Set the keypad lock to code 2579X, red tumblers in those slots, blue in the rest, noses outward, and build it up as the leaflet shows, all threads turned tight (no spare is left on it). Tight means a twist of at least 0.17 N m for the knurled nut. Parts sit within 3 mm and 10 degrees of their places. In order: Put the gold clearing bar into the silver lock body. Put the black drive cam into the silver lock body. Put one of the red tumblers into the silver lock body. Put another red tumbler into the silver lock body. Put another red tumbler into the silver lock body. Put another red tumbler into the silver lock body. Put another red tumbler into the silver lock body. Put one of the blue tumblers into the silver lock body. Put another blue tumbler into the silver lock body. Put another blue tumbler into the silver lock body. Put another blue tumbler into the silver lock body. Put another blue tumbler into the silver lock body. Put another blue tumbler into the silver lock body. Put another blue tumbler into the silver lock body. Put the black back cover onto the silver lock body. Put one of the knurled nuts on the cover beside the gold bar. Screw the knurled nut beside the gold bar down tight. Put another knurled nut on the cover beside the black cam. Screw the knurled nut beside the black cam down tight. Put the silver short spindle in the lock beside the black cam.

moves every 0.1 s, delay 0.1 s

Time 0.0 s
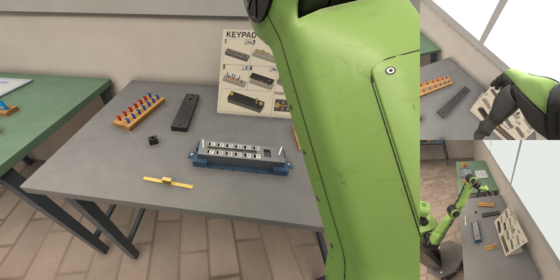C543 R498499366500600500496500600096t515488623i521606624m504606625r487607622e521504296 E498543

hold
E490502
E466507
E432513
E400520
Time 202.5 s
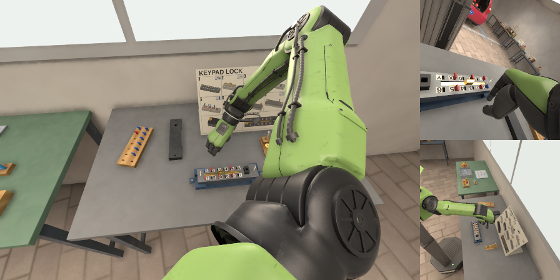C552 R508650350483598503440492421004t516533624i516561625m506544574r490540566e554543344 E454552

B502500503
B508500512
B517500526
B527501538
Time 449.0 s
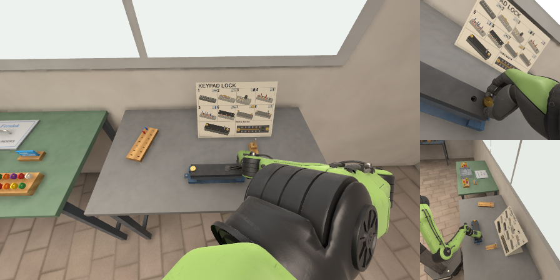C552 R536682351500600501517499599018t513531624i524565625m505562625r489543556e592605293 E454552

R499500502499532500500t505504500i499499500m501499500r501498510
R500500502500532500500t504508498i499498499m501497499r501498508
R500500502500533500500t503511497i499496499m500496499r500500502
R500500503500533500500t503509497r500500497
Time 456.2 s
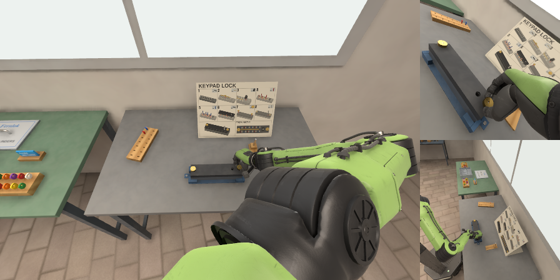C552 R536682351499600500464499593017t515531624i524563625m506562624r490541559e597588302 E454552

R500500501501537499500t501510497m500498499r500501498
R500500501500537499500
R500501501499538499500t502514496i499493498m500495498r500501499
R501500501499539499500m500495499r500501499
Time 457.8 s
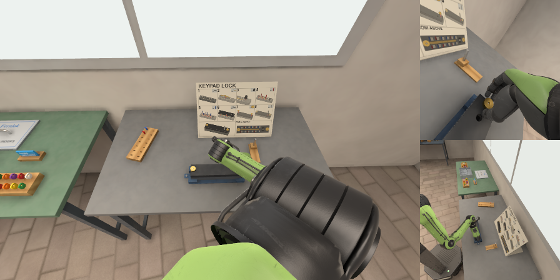C552 R535682351501600504597498523027t514525624i525568625m506567625r490542557e564627294 E454552

R500500500500497500500t501499500r500499505
R501498500498485500500r500499505
R501497501497471500500t500501500r500499504
R501498501497459501500
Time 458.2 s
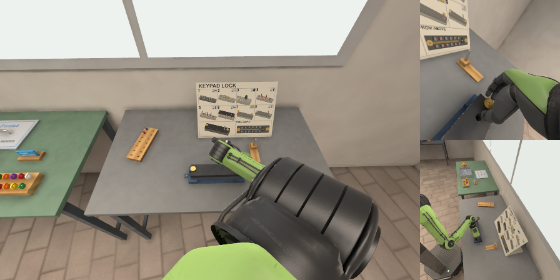C552 R536682351501600503595498531033t515522624i524570625m506570625r490541564e567627293 E454552

R500500500498453500500
R499500499500451500500
R499500499501452500500
R499500499502454500500
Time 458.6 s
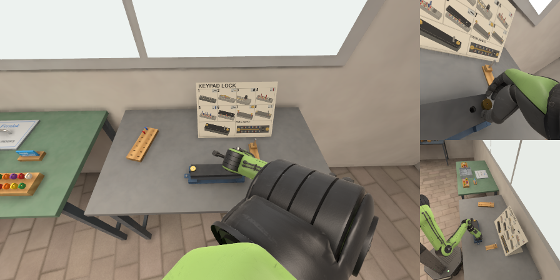C552 R536682352501600500557500582032t515523624i524570625m506570625r490540566e582617290 E454552

R499500500502457501500
R500500500500459502500
R500500500499460501500t500504500i500496500m500497500
R499500500498459500500t500505500i500495500m500496500
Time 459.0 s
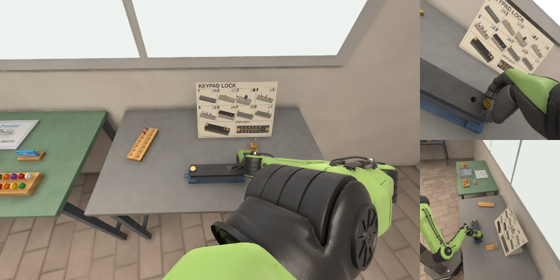C552 R536682351500600502496498600032t515523624i524570625m506570625r490540566e595598296 E454552

R498501501499458499500i500495500
R498502500501458499500t500504500i500495500m500496500
R498501499503459499500t500501500i500499500m500499500
R499501498506464498500t500506498i500498499m500498499r500500499
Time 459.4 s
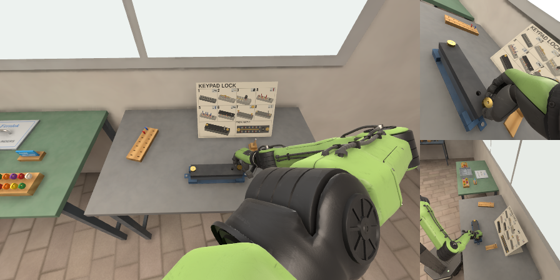C552 R536682351500600501440499580022t515528624i524564625m506565625r490540566e597583307 E454552

R499501498508473498500t501512496i499495498m500496498r500500497
R499500499503494500500t501515496i499492498m500494498
R500499501495515502500i499492498r500500497
R499500501492530503500t501514496i499491498r500500497
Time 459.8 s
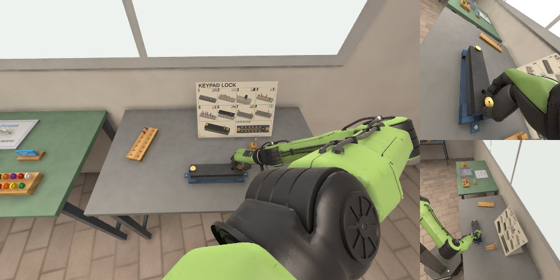C552 R535682351501600509416496553017t516531623i524564625m506562624r490540563e596580309 E454552

R499500502494537502500t502514496i498490497m500494498
R500499501497540502500r500500497
R500500500499539501500i499492498
R500500500501538501500i499492498m499496499r500501497
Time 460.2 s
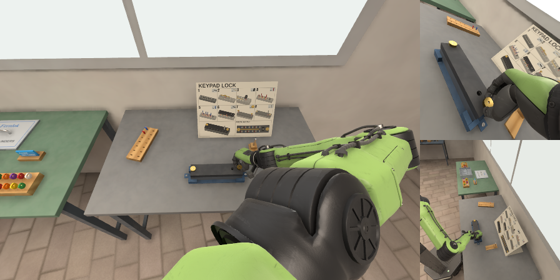C552 R536682351499600500451499587016t514531624i524563625m507561624r490540560e597585305 E454552

R500500500501537500500t503514496m499497499
R500500500501537499500t503513497i498493498r500501498
R500500501500538499500t503511497i498494498m500498499r500501499
R500500501499539499500i499494498r500501499
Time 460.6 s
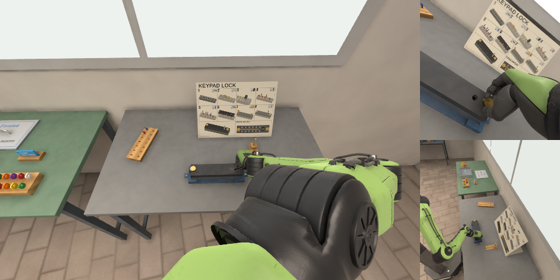C552 R536682351499600501497498600016t515531624i524563625m506561624r490541557e594601295 E454552

R500500501498539499500t502510497m500499500r500501499
R501500501499540500500i499495499r500501499
R501500501499540500500t503509498
R501500501500540499500
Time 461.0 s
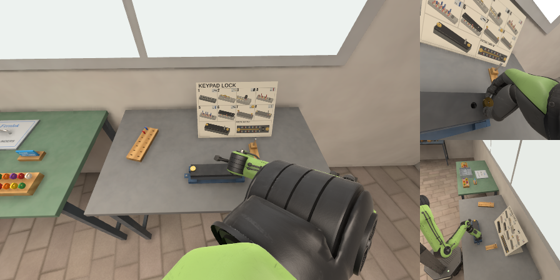C552 R535682351500600500551500586017t514531624i524563625m506562624r490543556e582617290 E454552

R501500501501540499500t502507498i499496498
R501500500503536499500t501503500i500498500m500499500
R501500500503528498500t500499500i500501500m500501500
R502498501500503499500t500498500i500502500m500502500
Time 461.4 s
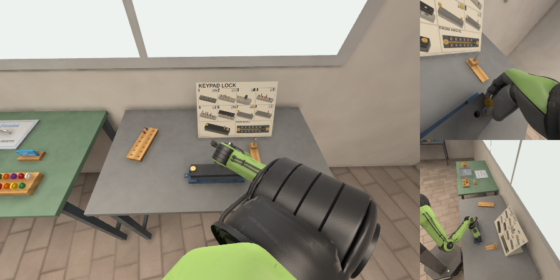C552 R535682351500600502592499539018t514530624i524563625m506562624r490543555e568626292 E454552

R502498501498477500500t501497500i500503500m500503500
R502498501497460500500t501496500i500504500m500504500
R501499500498453500500t501495500i500505500m500505501r500498504
R500500500500451500500t500497500m500504501r500499505
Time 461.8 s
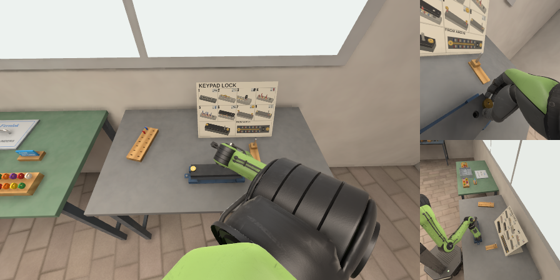C552 R536682351500600501587499550024t514527624i524566626m506565624r490543555e573623291 E454552

R499500500501451500500t500499500r500500506
R499500500502454500500m501502500r500499506
R500500499501457501500
R500500499500459502500r500499503
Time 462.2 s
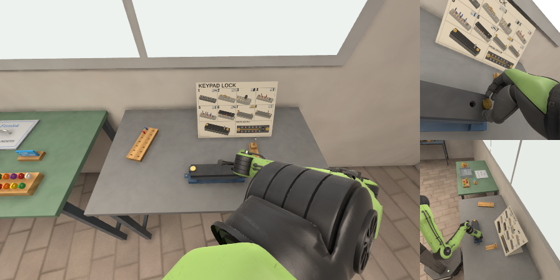C552 R536681352501600501527498596032t515523624i524570626m506569625r490542563e590608292 E454552

R500500500499459501500t500505500i500495500m500496500
R499500501498459500500i500494500m500495500r500500501
R498501501499458499500t500505500i500494500m500495500
R498502500501458499500t500501500i500499500m500499500
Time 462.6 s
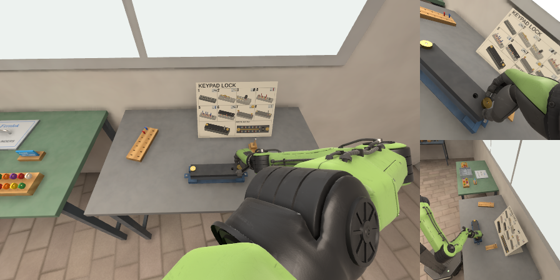C552 R536682352500600501467499594025t515527624i524566626m507567625r490541566e597588303 E454552

R499501499503459499500t501505499i500497499m500498499
R499500498507464498500t501512497i499494498m499495498r500500497
R499501498508473498500t501517495i499491497m499493497
R499500499502494500500r500500497
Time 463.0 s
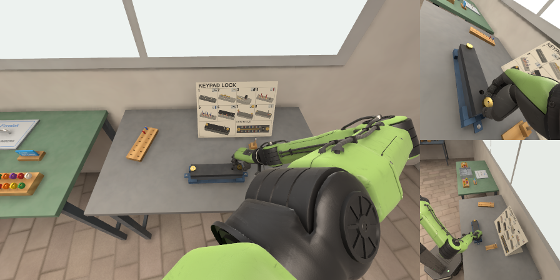C552 R536682351501600506420497560019t516530624i524564625m506563624r490541565e596580309 E454552

R500500501495515502500t500513496i499493498r500500497
R499500502492530503500t500509497i499494498m500496499
R500500502494537502500r500500497
R500500501497539502500t503511497r500501497
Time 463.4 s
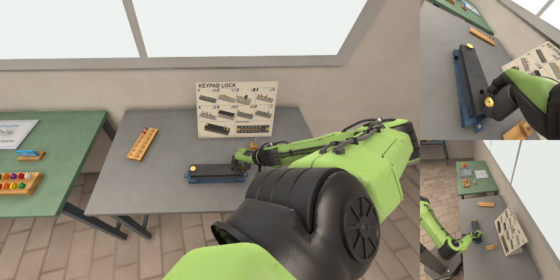C552 R536682351500600503428498570017t514531624i524563625m506562624r490541561e597581308 E454552

R500500500499539501500i498495499m501498500
R501500500501538501500i498494499r500501498
R500500500501538500500m500498499r500501498
R500500501501537499500t502510497
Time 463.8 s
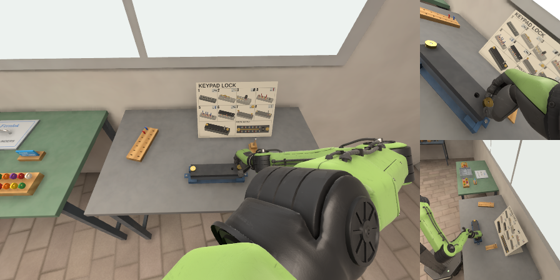C552 R536682351498600501477499597017t514531624i524563625m506562624r490542558e597591300 E454552

R500500501500537498500i499495498r500501499
R500500501499538499500t502509498m500499500
R500500501498540500500t502511498
R501500501499540500500t503513497i499494499m500497499
